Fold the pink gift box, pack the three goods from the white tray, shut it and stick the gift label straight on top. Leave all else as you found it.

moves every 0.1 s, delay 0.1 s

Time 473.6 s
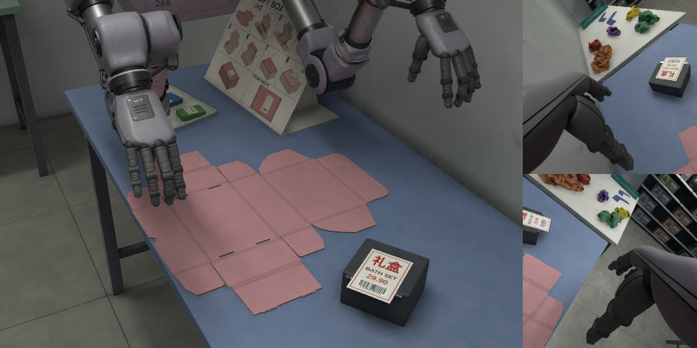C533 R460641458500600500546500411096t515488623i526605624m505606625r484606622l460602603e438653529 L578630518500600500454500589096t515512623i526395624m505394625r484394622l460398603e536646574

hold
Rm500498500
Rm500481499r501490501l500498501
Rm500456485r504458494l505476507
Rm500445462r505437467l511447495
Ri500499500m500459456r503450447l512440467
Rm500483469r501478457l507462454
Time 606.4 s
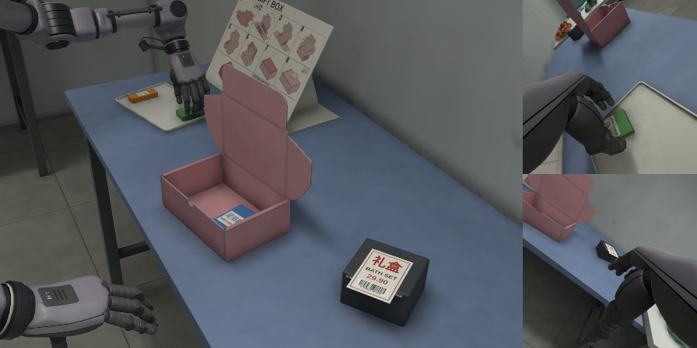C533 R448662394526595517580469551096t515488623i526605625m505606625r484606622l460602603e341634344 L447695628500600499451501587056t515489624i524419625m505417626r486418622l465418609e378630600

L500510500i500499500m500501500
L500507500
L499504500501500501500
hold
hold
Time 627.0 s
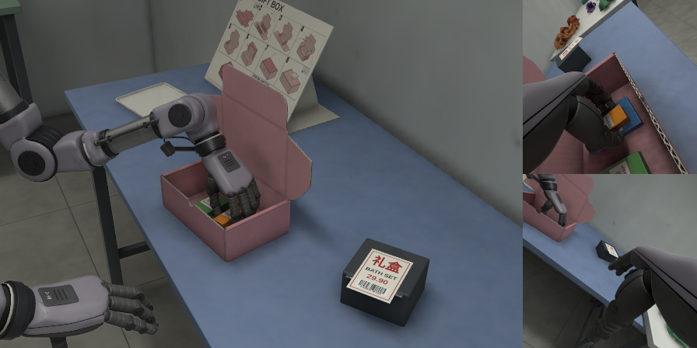C533 R448662394526595517580469551096t515488623i526605625m505606625r484606622l460602603e341634344 L481697506500600500431500573040t515481624i523426625m505426625r487426622l466425609e389666517

R538505503504492496500 L500477500
R548505507505490495500 L501464500
R544504506504490495500 L501459499
R526503503502494496500 L500473499
R508501500 L499491499
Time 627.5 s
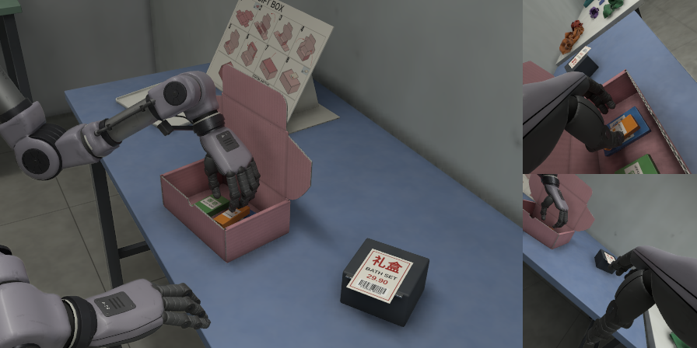C533 R466664397529592527570460559096t515488623i526605625m505606625r484606622l460602603e360655362 L481683505501600500431501573040t515481624i523426625m505426625r487426622l466425609e393664515

R499501500500500500500
hold
hold
hold
R499500499
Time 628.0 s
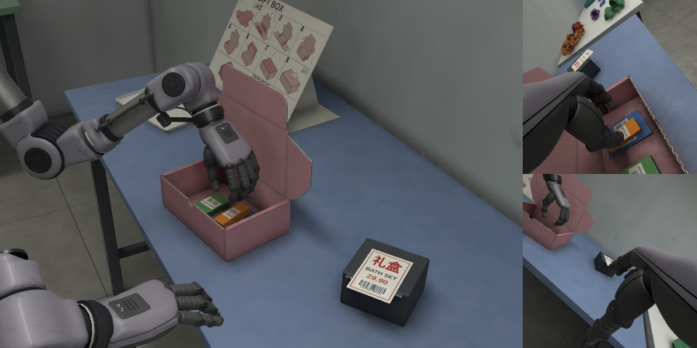C533 R469664397530591528568459560096t515488623i526605625m505606625r484606622l460602603e362656364 L481680505500600500431501573040t515481624i523426625m505426625r487426622l466425609e394663515

R510502500501498499500 L500493498500501499500t500503500i500497500m500496500r500496500l499496500
R529504502503494497500 L500478494498504498500t500507500i501493500m500493500r499493500l499494500
R545505504504491495500 L502472489496507495500t500510500i501490500m500490500r499490500l498492500
R549504505504490495500 L504479484494510493500t500511500i501489500m500489500r499490500l498490500
R547505505505490495500 L502487480492512491500t500511500i501489500m500489500r499489500l498490499
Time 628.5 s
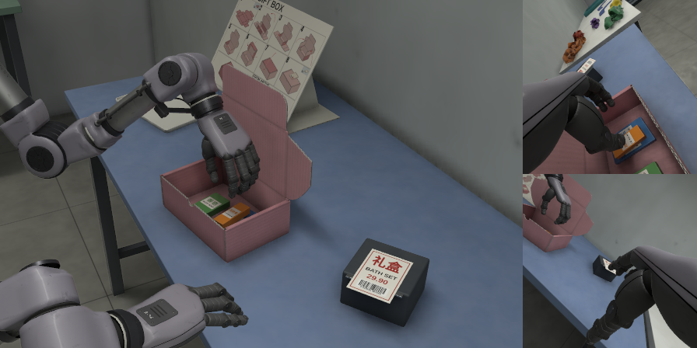C533 R479665398531589534562454564096t515488623i526605625m505606625r484606622l460602603e374657371 L482673503504600497435505576053t515487624i524419625m505419625r486419622l465419609e396662514

R546506504505491495500 L502491478491513491500t500511500i501489500m500489500r499489500l498491498
R535505504503493496500 L503493478491513491500t500511500i501490500m500489500r499489500l498491497
R518502502 L504492478491514490500t500511500i501491500m500489500r499490500l498491496
L502494483492511492500t500511499i501493500m500489500r499492500l498492496
L500498492i500495500r499493500
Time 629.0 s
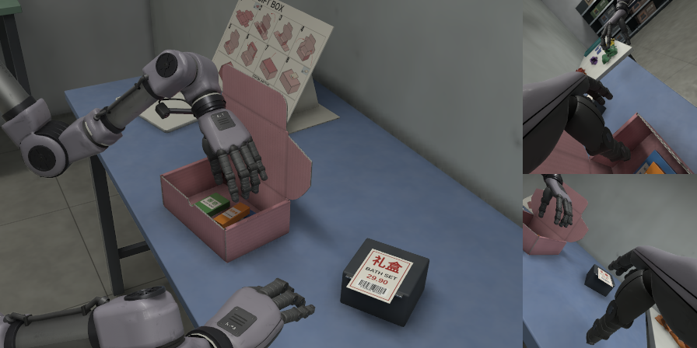C533 R500667401531584545548445568096t515488623i526605625m505606625r484606622l460602603e398649382 L484667490519596479458527587088t515505625i525402626m505401626r485401622l462404606e396662515

R499501500 Lt500504499i500496499r500495500
L501500500500500500500i500497499
hold
hold
B500499501
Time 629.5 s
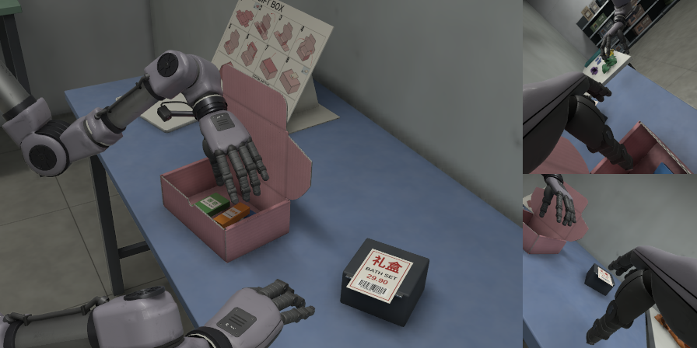C533 R499668401531584544549446568096t515488623i526605625m505606625r484606622l460602603e397649382 L484666488521595475463531588096t515512623i526395625m505394626r484394622l460399604e396662515

B500496506
B500489517
B499481530
B499474542
B499468551
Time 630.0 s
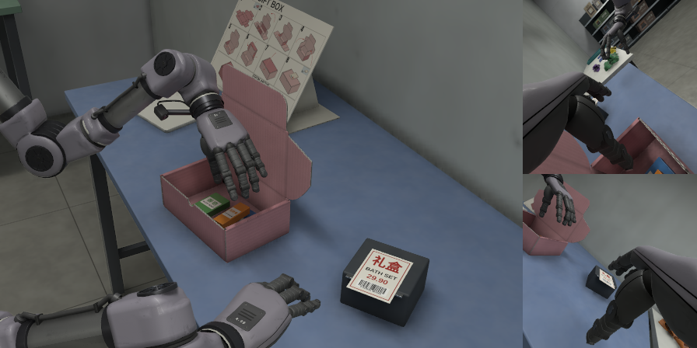C533 R502668405529584546545446571096t515488623i526605625m505606625r484606622l460602603e401649380 L483666491522595476459531586096t515512623i526394624m505394626r484394622l460399604e394662514

R500500500 L500500500 B499461561
B499456568
B500453574
B500451577
B500452576
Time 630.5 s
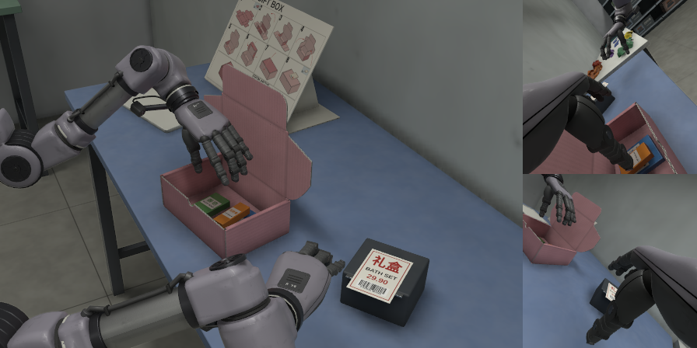C533 R514668423517584551528446579096t515488623i526605625m505606625r484606622l460602603e422649376 L475667503527595482440531574096t515512623i526394624m505394626r484394622l460399604e383662504

B500452576
B500455572
B500458567
B500462561
B499468551
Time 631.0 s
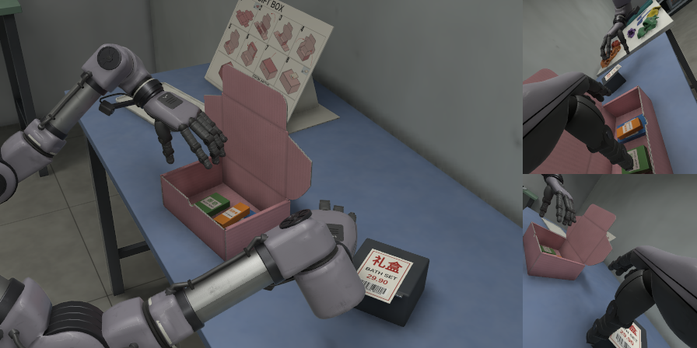C533 R522668448503584554505446584096t515488623i526605625m505606625r484606622l460602603e446649377 L462667514531595490422531554096t515512623i526394624m505394626r484394622l460399604e373662490

B499473542
B499481531
B500488519
hold
hold
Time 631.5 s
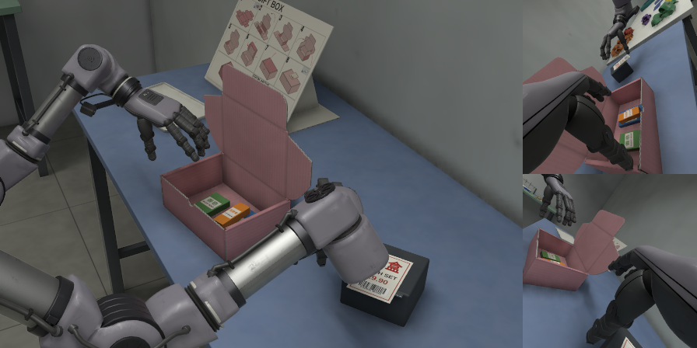C533 R523668461495584554493446584096t515488623i526605625m505606625r484606622l460602603e458649381 L455667518532595494415531543096t515512623i526394624m505394626r484394622l460399604e370662482

hold
hold
hold
R502500502 L503502500500501499500
R509501514 L517511498500506495500
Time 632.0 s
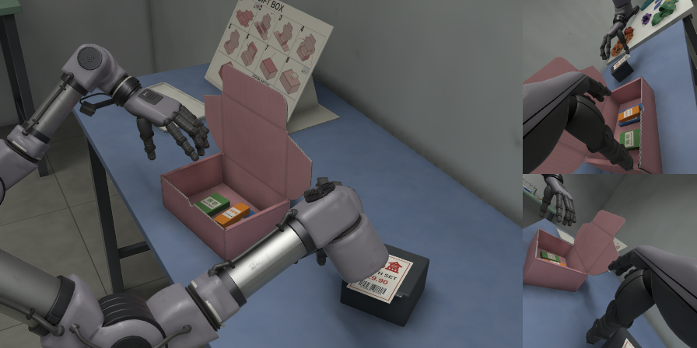C533 R523668461495584554493446584096t515488623i526605625m505606625r484606622l460602603e458649381 L455667518532595494415531543096t515512623i526394624m505394626r484394622l460399604e370662482

R517502527 L531521497500510490500
R523503533 L532528499500510490500
R520504533 L523534499500507492500
R505504533 L511540498500504496500
R490504530 L503540499
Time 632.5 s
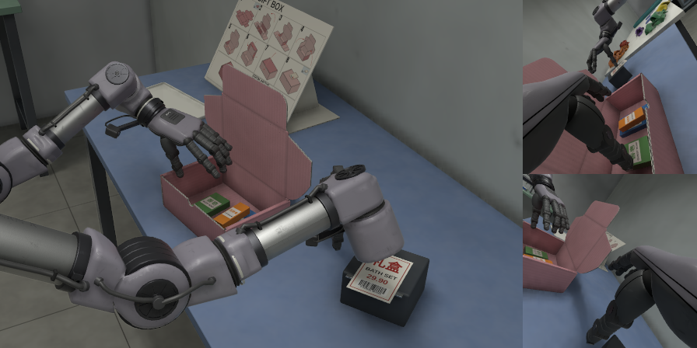C533 R532669475495584554493445583096t515488623i526605625m505606625r484606622l460602603e465637397 L468678517543590489427541554096t515512623i526394624m505394626r484394622l460399604e373660485

R489504519 L499534500
R496501507 L499526500
L501520499
L501515499
L499511500
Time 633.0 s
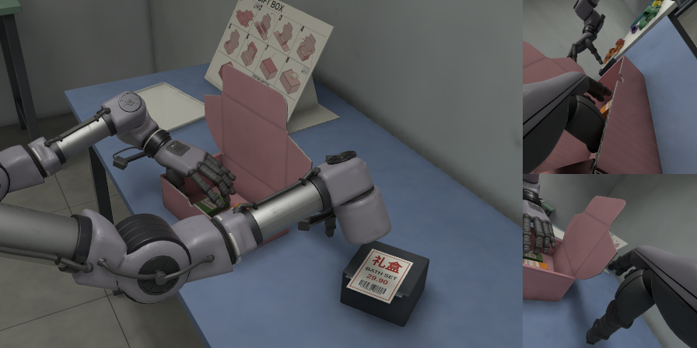C533 R529670483495584554493446584096t515488623i526605625m505606625r484606622l460602603e463636403 L469695517544589489428542555096t515513623i526394624m505394626r484394622l460399604e371660486

R499501499
hold
hold
hold
Lt498501500
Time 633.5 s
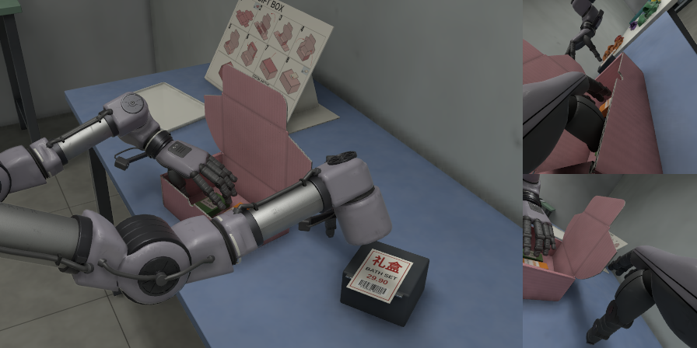C533 R529670483495584554493446584096t515488623i526605625m505606625r484606622l460602603e463636403 L469695517542590491426540555096t516511623i526394624m505394626r484394622l460399604e372660485

hold
R498500499
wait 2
Lt498502499
hold
R496500497
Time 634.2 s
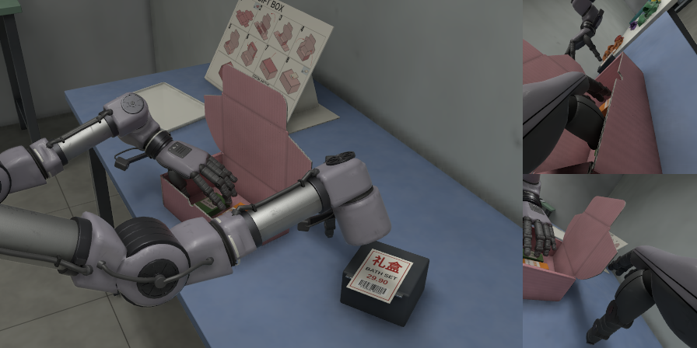C533 R528670483495584554493446584096t515488623i526605625m505606625r484606622l460602603e463637403 L469695517542590491426540554096t515511623i526394624m505394626r484394622l460399604e372660485

R490500492 L497509500
R484500489
R480501489 Lt498502499
R477501491501501500500
R473502494501502500500i500501500 Lt498503498
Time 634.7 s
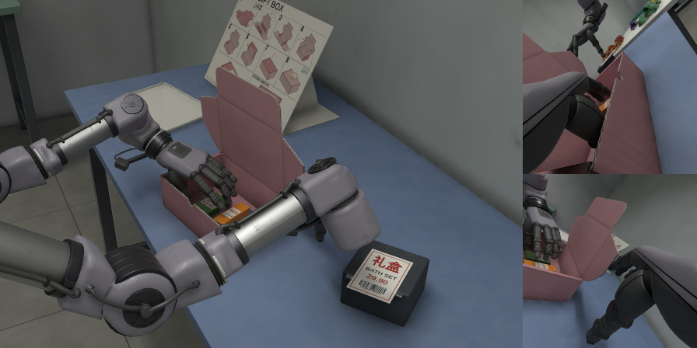C533 R523670479496584554493446584096t515488623i526605625m505606625r484606622l460602603e458646396 L469695517542590490426540554096t515511623i526394624m505394626r484394622l460399604e372660485

R470502500500504500500i500502499
R469502505500506501500i500503499 Lt498504498
R472501510500508501500i500505498
R474501515500509500500 Lt499504498
R478499518500508500500i501506498
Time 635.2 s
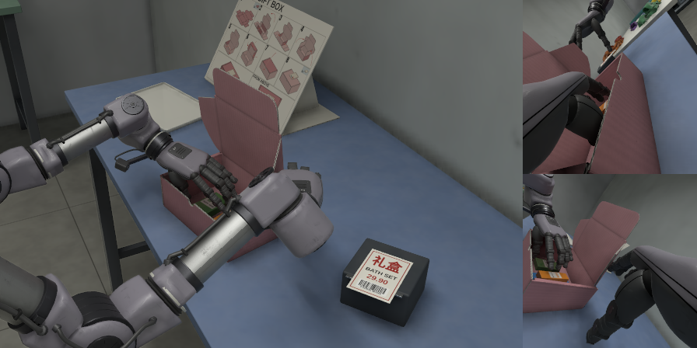C533 R509670478501584554501446584096t515488623i526603625m505606625r484606622l460602603e443660391 L469696517542590490426540554096t514512622i526394624m505394626r484394622l460399604e372660485

R482499518500507500500 Lt500504499
R489499514i501507497
R495500507500501500500 Lt502504499
hold
R499501500
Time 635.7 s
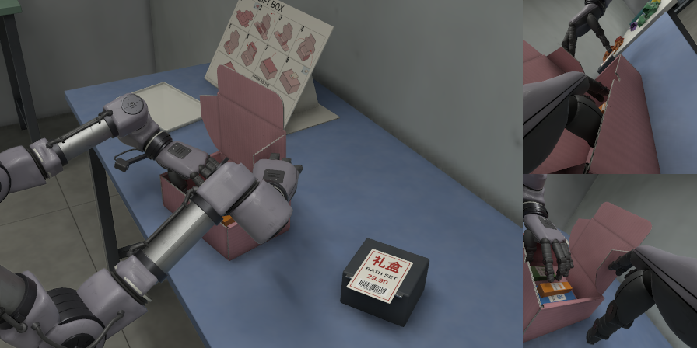C533 R502670485506584554510446583096t515488623i526605625m505606625r484606622l460602603e433664398 L469696517542590490427540555096t514513622i526394624m505394626r484394622l460399604e372660485

Lt502503499
Ri501506498
hold
Lt503503499
R500500499
R510493491500496500500
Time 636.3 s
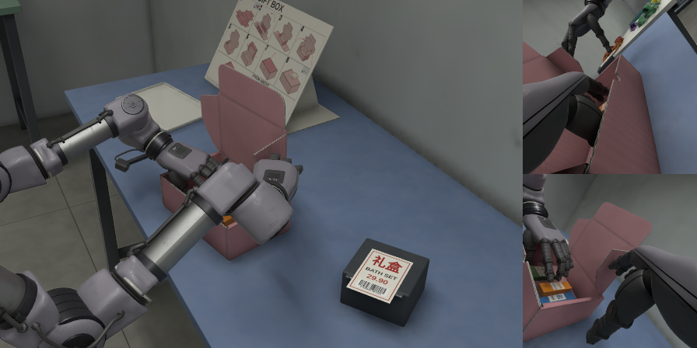C533 R502670485506584554510446583096t515488623i526607624m505606625r484606622l460602603e433664398 L469696517543590490427541555096t514513621i526394624m505394626r484394622l460399604e372660485

R522484482499492500500i500502499
R526472480495491500500
R522462485491492500500i500501500 Lt503504499
R517458496489493500500i500499500
R517458505488494500500
